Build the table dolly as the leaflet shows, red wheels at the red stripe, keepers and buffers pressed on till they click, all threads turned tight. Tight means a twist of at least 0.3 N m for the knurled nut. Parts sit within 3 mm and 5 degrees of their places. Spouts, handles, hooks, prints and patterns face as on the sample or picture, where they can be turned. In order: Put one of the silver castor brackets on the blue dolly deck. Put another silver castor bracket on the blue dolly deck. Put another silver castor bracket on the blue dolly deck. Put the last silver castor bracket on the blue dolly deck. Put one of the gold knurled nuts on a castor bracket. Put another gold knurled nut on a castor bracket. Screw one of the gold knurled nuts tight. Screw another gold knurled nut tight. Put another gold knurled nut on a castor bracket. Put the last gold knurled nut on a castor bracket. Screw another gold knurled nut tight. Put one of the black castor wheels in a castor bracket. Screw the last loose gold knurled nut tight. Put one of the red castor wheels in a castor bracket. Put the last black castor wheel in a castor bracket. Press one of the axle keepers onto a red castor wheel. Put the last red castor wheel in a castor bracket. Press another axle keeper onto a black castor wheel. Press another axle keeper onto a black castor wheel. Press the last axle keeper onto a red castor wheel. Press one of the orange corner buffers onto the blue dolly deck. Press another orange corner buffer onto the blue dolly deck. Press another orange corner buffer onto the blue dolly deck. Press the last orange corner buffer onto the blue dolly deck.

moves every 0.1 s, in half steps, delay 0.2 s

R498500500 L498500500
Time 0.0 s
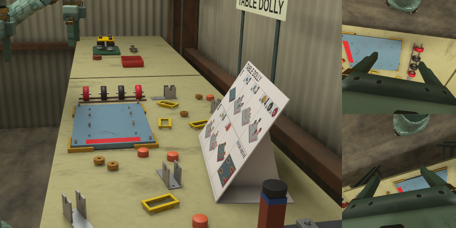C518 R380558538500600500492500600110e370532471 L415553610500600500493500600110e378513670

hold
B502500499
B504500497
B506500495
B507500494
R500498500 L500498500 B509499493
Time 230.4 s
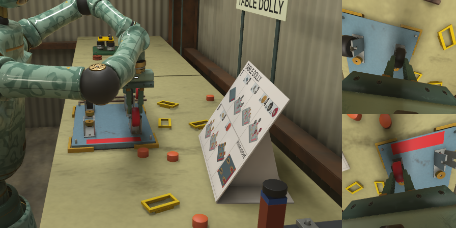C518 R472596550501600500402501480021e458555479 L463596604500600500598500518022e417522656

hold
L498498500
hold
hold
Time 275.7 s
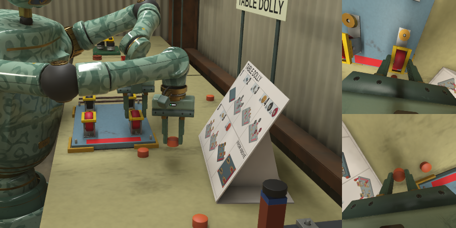C518 R502603512501600500400501507030e437552478 L473599550499600500598501519052e478525619

L500500502500502500500
R495490507500498500500 L500486502
R487476518500494500500 L501462504
R475470536500488500500 L511450521
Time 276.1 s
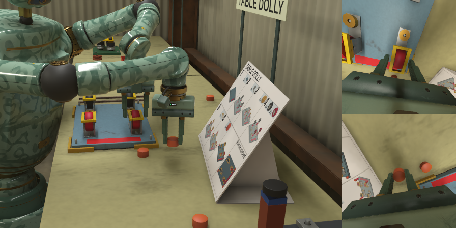C518 R502603512501600501400501507030e437552478 L474597550499600500598501519052e477524619

R462478556500482500500 L532454550
R456488567500478500500 L547468574e493490574
R454498568500478502500 L555484585
R459506561500480502500 L555498587
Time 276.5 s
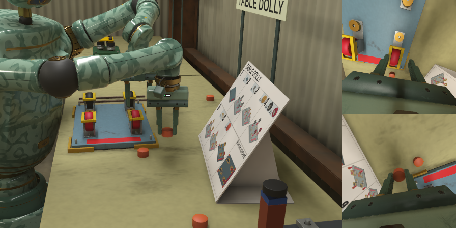C518 R494598523501600500400501494030e437549477 L480588560499600500598501518052e475520630

R465514550500484500500 L557506586
R475520536500490500500 L557510586
R483524523 L558512588
R492518511 L558514588
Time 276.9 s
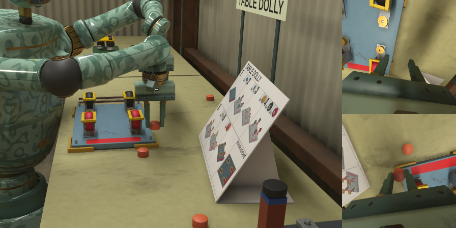C518 R487600533501600500402501483030e437551479 L491588577499600500598501518052e474525648

R497508505 L555514587
L555514587
L557514586
L557516586
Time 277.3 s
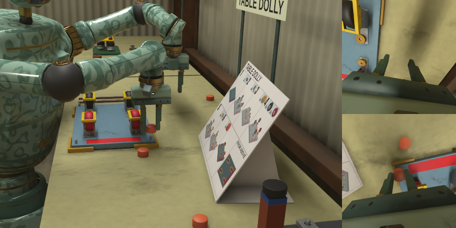C518 R486604536501600500402501482030e438553480 L503591596499600500598501518052e470532661

L557514586
L555514585e488520526
L557514584e489514520
L557516586
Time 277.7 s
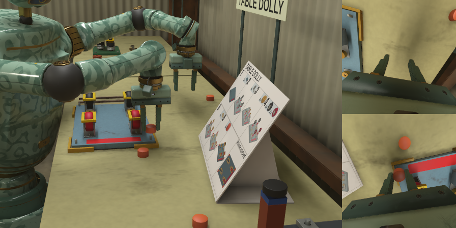C518 R486604536501600500402501482030e438553480 L517595618499600500598501518052e467538669

L557516586
L557516584
L555520581500500498500
L552522575
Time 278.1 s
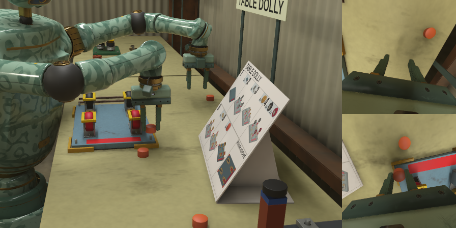C518 R486604536501600500402501482030e438553480 L528599635499600500598501518052e466542671

L544522564
L533522548
L523524531
L515518516
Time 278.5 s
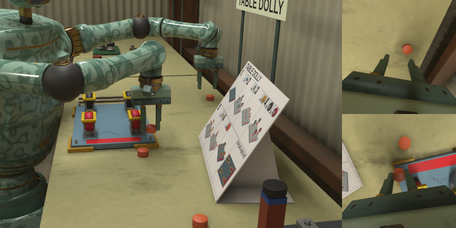C518 R486604536501600500402501482030e438553480 L538604652499600500598501518052e469546668

hold
L500500500
hold
hold
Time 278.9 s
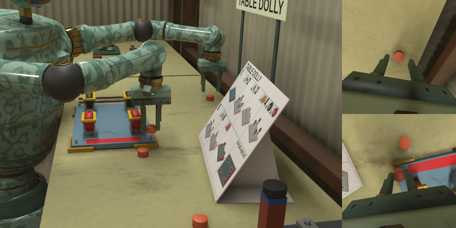C518 R486604536501600500402501482030e438553480 L540607655499600500598501518052e470548667

hold
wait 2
R500506500 L498506500
R500514500502498502500 L498514500
R498516500 L500520500
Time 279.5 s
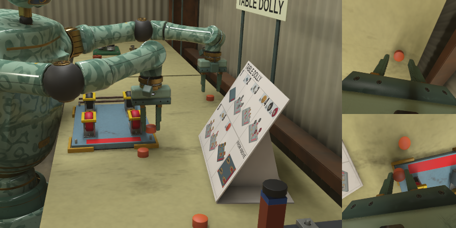C518 R486604536501600500402501482030e438553480 L540608655500600500598500519052e470548667

R498514500 L500524500e500502498
R498512500 L498522500
R498510500 L498516498500500498500
L498514498
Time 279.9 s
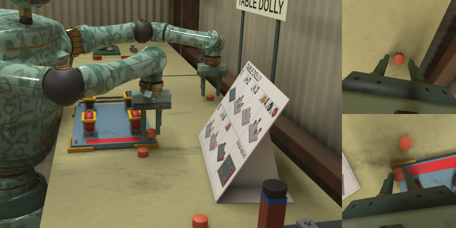C518 R486608536500600501402500481030e438556480 L540613655499600500598501518052e470549667

L498508500
L500502500
hold
hold
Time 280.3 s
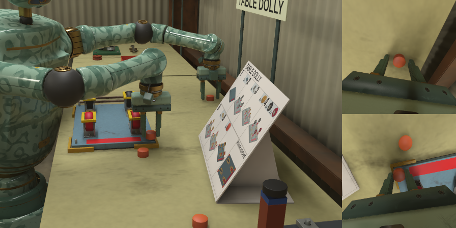C518 R486608536500600501402500481030e438556480 L540615655500600500598500519052e470550667

hold
R500506500
R500514500
R498516500
R498520500
R498528500
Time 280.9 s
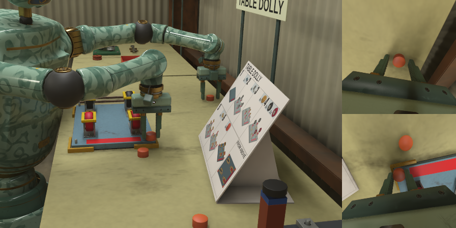C518 R486610536500600501402501481030e438557480 L540615655500600500598500519052e470550667

R498534500
hold
hold
hold
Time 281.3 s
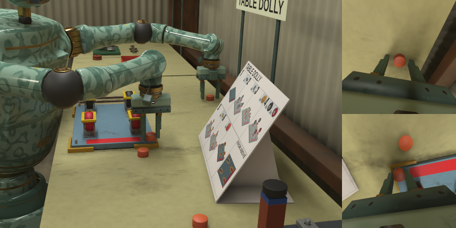C518 R486610536501600501402501481030e438557480 L540615655500600500598500519052e470550667

hold
R500524500
R500516500
R500506500
R500496500
R500494500
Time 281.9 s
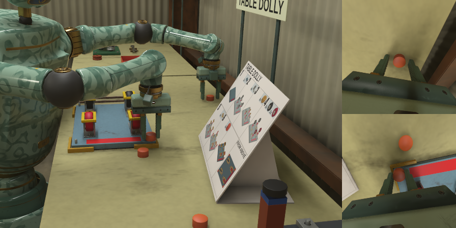C518 R486610536500600501402500481030e438557480 L540615655500600500598500519052e470550667

hold
hold
hold
hold
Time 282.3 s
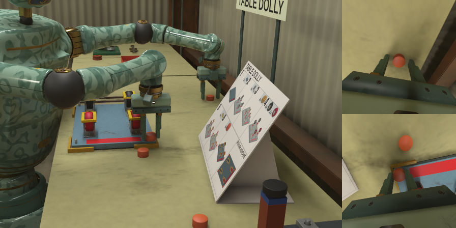C518 R486610536500600501402501481030e438557480 L540615655500600500598500519052e470550667

R500494500500500500515 L498500500500500500460
L498500500500500500460
L498500500500500500460
hold
R498488500 L496488499
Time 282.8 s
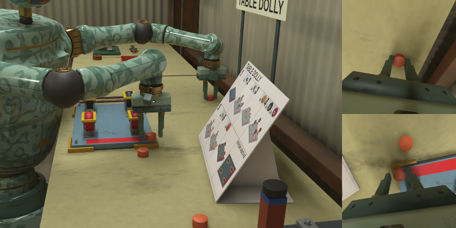C518 R486609536501600501402501481045e438556480 L540615655500600500598500519031e470550667

R498466500 L491470493500504500500
R497456482500496500500 L477452481500516500500
R496460448500488500500e482478464 L459444468500532500500
R496470422500480500500e474482449 L447444457500544502500
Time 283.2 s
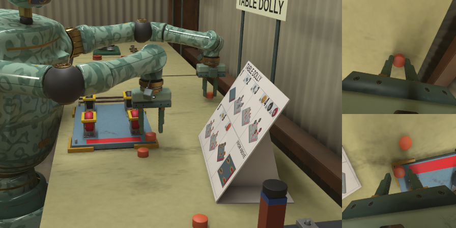C518 R486602533500600501402501479045e437552478 L537608652501600500600499510031e468548670

R497476411500472500500e467480444 L442446452500548502500
R496484408500468500500e465482445 L445452456500546502500
R496488406498466500500e464484449 L450460463498538502500
R496490408498466500500 L459468468498526502500
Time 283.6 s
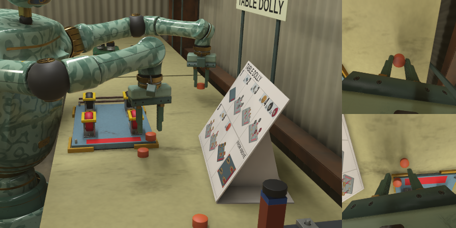C518 R486598515501600501408501461045e430548466 L527598643501600500598499479031e463544676

R497490411500468500500 L470476474500514502500
R496492420500472500500 L480486485
R498494430498478500500 L491494493
R498494444498486500500
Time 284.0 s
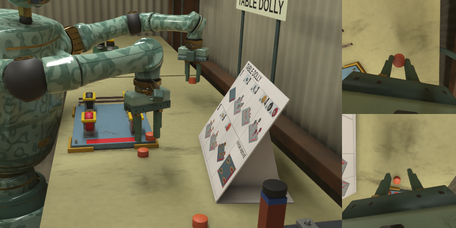C518 R485596494500600501421501438045e423546457 L520592637500600500594500467031e461542677

R498496458
R498498472
R498498488500500500500
hold
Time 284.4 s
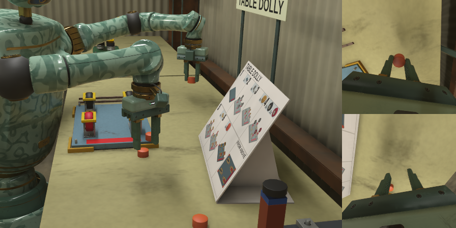C518 R485595485500600500424500435045e419544454 L520592637500600500594500467031e461542677

hold
hold
B499495504
B498487511
B497477520
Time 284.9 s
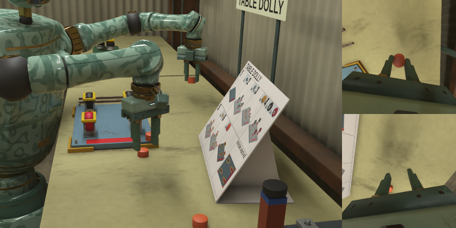C518 R485595485500600500424500435045e419544453 L520593637500600500595500468031e460542677

B495469527
B494461534
B494454540
B493448545
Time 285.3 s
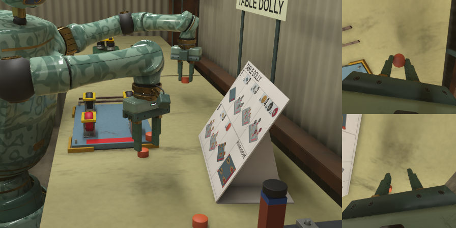C518 R486595484500600500429500430045e423544447 L510592638500600500597500474031e446542673

B492444548
B492441550
B492439552
B493438553
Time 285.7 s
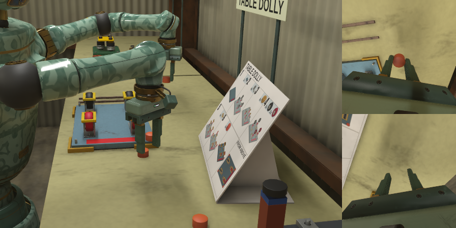C518 R487595481500600500441500419045e430544435 L487592637500600500599500490031e420542662

B493440552
B493443549
B493448545
B493453541
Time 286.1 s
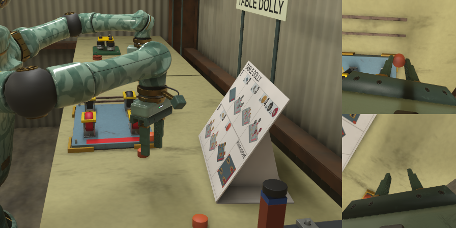C518 R490595479500600500455500411045e441544424 L464592632500600500600500506031e394542647

B494460535
B495467528
B496476521
B498485513
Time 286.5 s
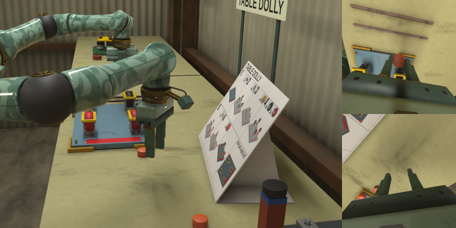C518 R491595477500600500464500407045e449544418 L450592627500600500599500516031e378542634

hold
hold
hold
hold
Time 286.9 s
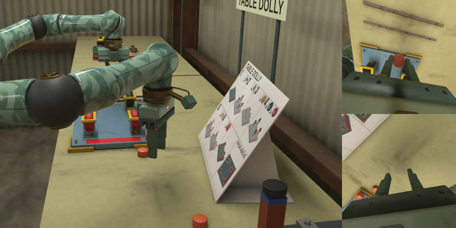C518 R492595477500600500467500406045e451544416 L446592626500600500598500519031e375542631

hold
hold
hold
R513502476 L524502496500506500500
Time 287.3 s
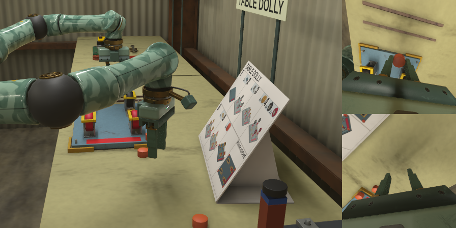C518 R492595477500600500467500406045e451544416 L446592626500600500598500519031e375542631

R527506449 L553506492500514500500
R538510430 L573514487500522500500
R542512417 L579522486500528498500
R544512413 L567530486500526498500
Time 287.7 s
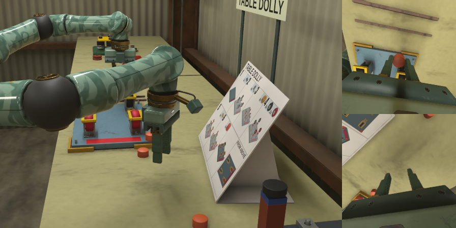C518 R499597465500600501467500406045e449545412 L459595624499600499600501506031e385542627

R545514412 L551536488502520498500
R546518414 L531536491502514498500
R542520419 L517532493
R536520428 L506518497
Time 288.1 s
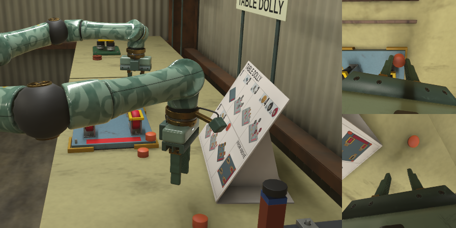C518 R508600448500600501467500406045e448546407 L468601622499600500600501493031e396546622

R530520441 L500504498
R522520458
R514520474
R506514489
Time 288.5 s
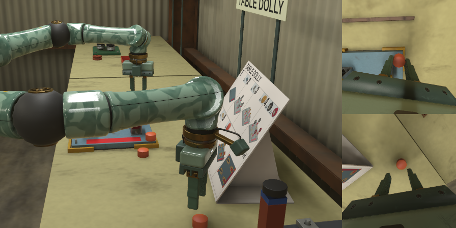C518 R516606434500600501467500406045e448549407 L469604622500600500600500493031e397547621

hold
R498498500
hold
hold
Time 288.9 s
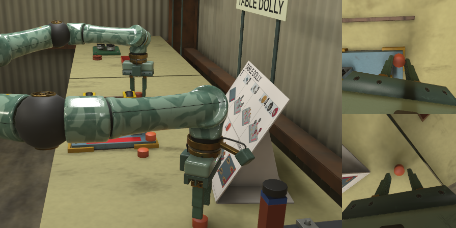C518 R516607434500600500467500406045e448550407 L469604622500600500600500493031e397547621

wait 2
R498504500500500498500 L498506500
R498512500 L498514498
R500520500 L498514498
R500524500 L500512500
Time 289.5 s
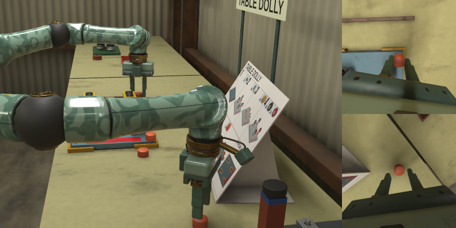C518 R516608434501600500467500406045e448551407 L469606622500600500600500493031e397548622

R498522500 L500512500
R498518498 L498510500
R498514498 L498504500
R500508500
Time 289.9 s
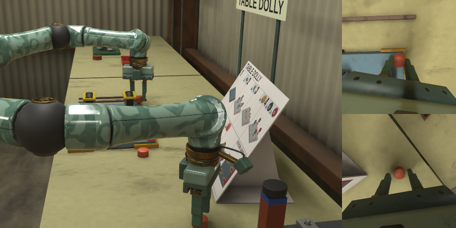C518 R516613434501600500467500406045e448553407 L469608622500600500600500493031e397549622

hold
hold
hold
L498506500
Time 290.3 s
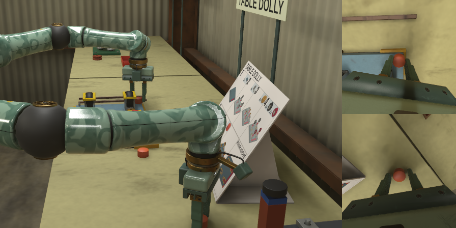C518 R516615434501600500467500406045e448554407 L469609622500600500600500493031e397549622

L498512500
L500516500
L500520500
L498526500498500500500e502504500
L498532500
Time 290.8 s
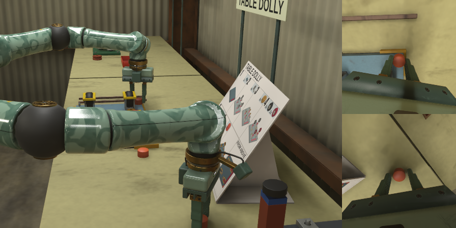C518 R516614433501600500467501406045e448554407 L469610622500600500600500493031e397550622

L498532500
hold
hold
hold
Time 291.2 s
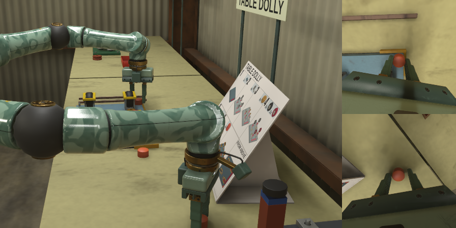C518 R516615433501600500467501406045e448554407 L469610622500600500600500493031e398549621

L498524500
L498516500
L498506500
L498498500
L500496500
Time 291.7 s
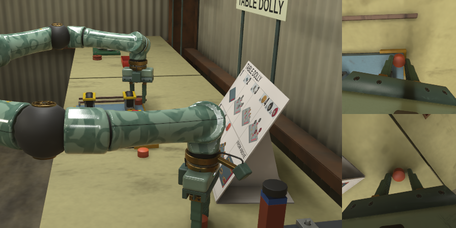C518 R516615434501600500467500406045e448554407 L469610622500600500600500493031e397549622

hold
hold
hold
R498500500500500500460 L498494500500500500514
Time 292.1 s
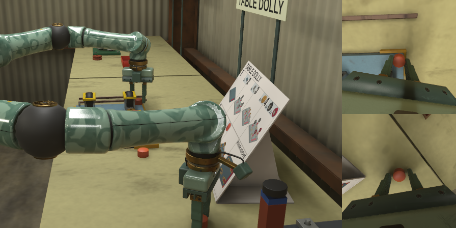C518 R516615434501600500467500406045e448554407 L469610622500600499600500493031e397549622

R498500500500500500460
R498500498500500500461
hold
R498496500 L500498498
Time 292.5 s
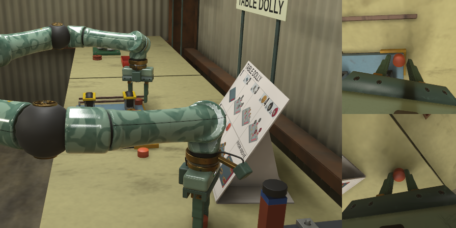C518 R516615434501600500467500406030e448554407 L469609622500600500600500493045e397549622

R497476505 L500476498
R489456510500496500500 L500448498
R472442528500484500500 L498422488
R456442547500474500500 L500410476
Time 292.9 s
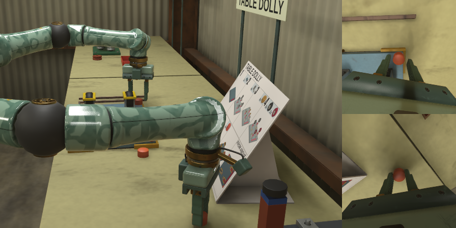C518 R514608435501600500470500405030e447551406 L469602621500600499600500493045e397546621

R446448559500466500500 L503414453
R439458568500462500500 L504426433
R436466570500462502500 L507444414e518460475
R434470573500462502500 L508460404e524462470
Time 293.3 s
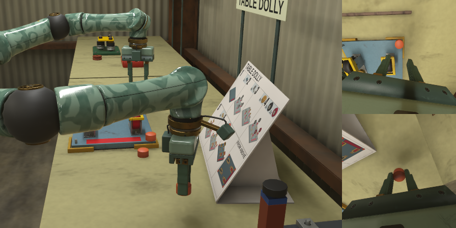C518 R503598449502600500495500400030e445545402 L470584609500600499600500493045e399538619

R432472575500462502500 L509476398e526470468
R432476575500462502500 L509488398
R434480575500462502500 L509498396
R436484572500462502500 L509504396
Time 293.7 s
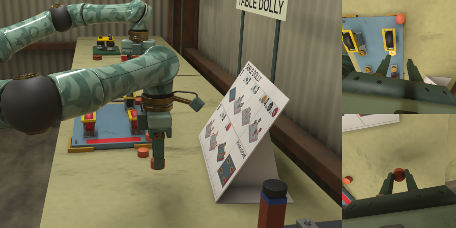C518 R488592465501600499524499403030e445541404 L473579587500600500600500493045e404531611

R443488563502470502500 L510506393
R453496552502480500500 L508506394
R465506538500490500500 L508508392
R477514524500496500500 L509510396e537490438
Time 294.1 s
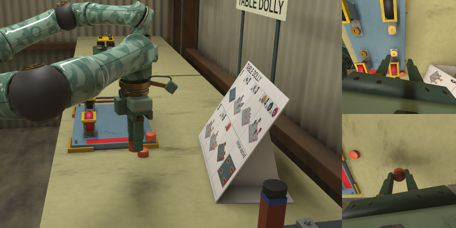C518 R477590476501600500542499409030e447539409 L475581566500600500600500493045e413529601

R488510512 L511512397
L509516396
L507526398
L509534402
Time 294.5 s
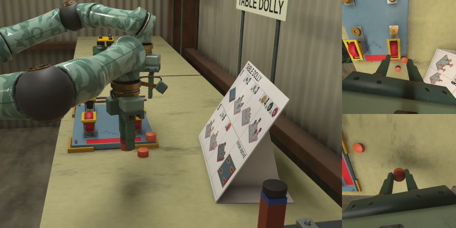C518 R474592480501600500544499410030e448540411 L478584540500600500600500493045e421528587

L509546410
L506558420
L506564443
L503562465e514528470
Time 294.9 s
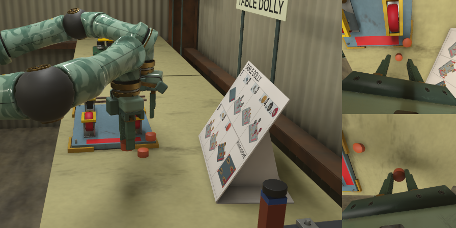C518 R474592480501600500544499410030e448540411 L480596521499600500600501493045e428534572

L501554482e508524485
L501540492
L498520498
R498500500 L498506500
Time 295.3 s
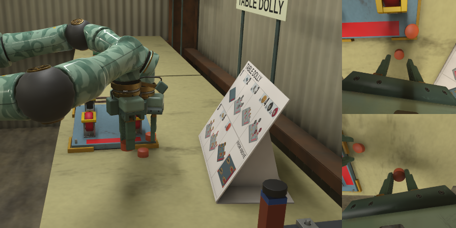C518 R474592480501600500544500410030e448540411 L481606517500600500600500493045e430540567

hold
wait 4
L498506500502500500500
L498514502
L500522502
